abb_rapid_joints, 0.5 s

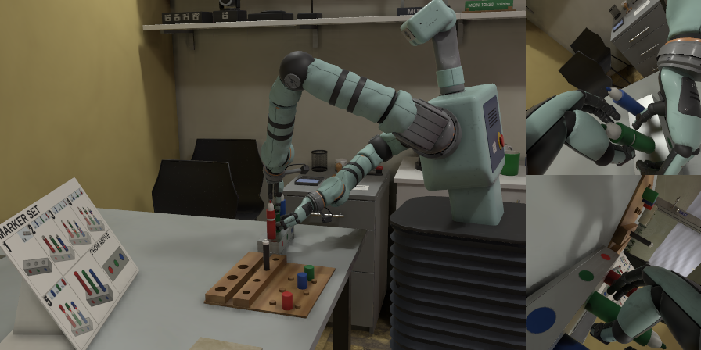R joints 67 28 -83 93 -18 -30 22, 527 111 66, 90 28 -34, -30 95 0, 44, tips 13 11 104, 20 67 106, 5 68 105. L joints 126 46 -142 105 -28 -4 152, 531 110 121, 0 0 -100, -64 76 0, 38, tips 13 -14 105, 20 -65 105, 5 -65 105. Torso joints 194. Base. Camera -231 1541 610, 48 -85 -24, -88 -48 -3
T_ROB_R: MoveAbsJ [66.9,27.9,-83.0,93.0,-18.0,-29.5,21.9], vmax, fine, tool0;
T_ROB_R: g_MoveTo 44.1;
T_ROB_R: Set_thumb [12.7,11.0,104.0];
T_ROB_R: Set_index [19.6,67.3,105.6];
T_ROB_R: Set_middle [5.4,68.1,105.1];
T_ROB_L: MoveAbsJ [126.0,46.0,-142.1,105.2,-28.3,-3.6,152.3], vmax, fine, tool0;
T_ROB_L: g_MoveTo 38.2;
T_ROB_L: Set_thumb [12.8,-14.0,104.5];
T_ROB_L: Set_index [19.9,-64.9,105.4];
T_ROB_L: Set_middle [5.3,-64.8,105.5];
Set_torso [194.0];
Set_base [0.0,0.0,0.0];

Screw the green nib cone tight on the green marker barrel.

T_ROB_R: MoveAbsJ [66.8,27.9,-83.0,92.9,-18.1,-29.4,21.9], vmax, fine, tool0;
T_ROB_R: g_MoveTo 44.5;
T_ROB_R: Set_thumb [12.8,11.2,104.1];
T_ROB_R: Set_middle [5.4,68.9,104.7];
T_ROB_L: MoveAbsJ [110.7,55.4,-120.2,97.3,-44.4,22.4,126.5], vmax, fine, tool0;
T_ROB_L: g_MoveTo 38.1;
T_ROB_L: Set_thumb [13.1,-14.2,104.6];
T_ROB_L: Set_middle [5.3,-64.9,105.4];
Set_base [0.0,-0.1,0.0];
